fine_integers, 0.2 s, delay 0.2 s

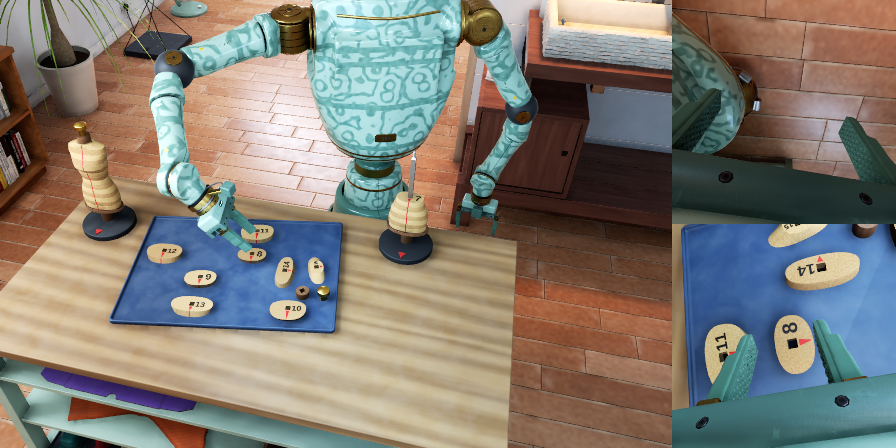R 484 -376 905, 11 64 -76, 99 -16 1, 53. L 10 358 462, 0 0 -100, 47 88 0, 110. Base. Camera 1573 -285 1862, -76 8 -65, 10 99 0
48356,-37644,90528,-19679,-16837,-7335,5288,1020,35801,46249,7658,30460,2,11000,0,0,0

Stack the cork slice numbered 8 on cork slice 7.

48731,-37522,90352,-19679,-16828,-7257,5288,1191,35844,46202,7664,30498,-33,11000,126,49,13
